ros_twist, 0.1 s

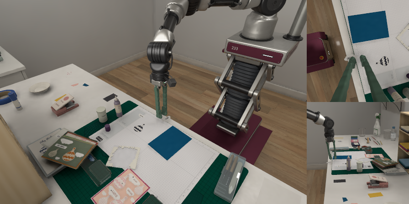R 689 -110 46, 10 14 -98, 99 -3 10, 15. Camera 1156 285 557, -58 -55 -59, -68 73 -2

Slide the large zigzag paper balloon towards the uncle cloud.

twist: {linear: {x: 0.151, y: -0.066, z: 0.018}, angular: {x: -0.25, y: -0.50, z: 0.02}}
gripper: {position: 0.009}
